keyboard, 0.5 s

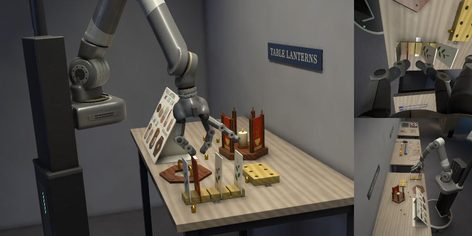R 40 435 1395, 12 99 3, 97 -12 21, 13, tips 0 -19 176, 30 125 157, 0 17 178, -30 125 157. Base. Camera 614, -1 23 97, 100 6 0

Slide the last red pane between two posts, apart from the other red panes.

> a4 f3 s1
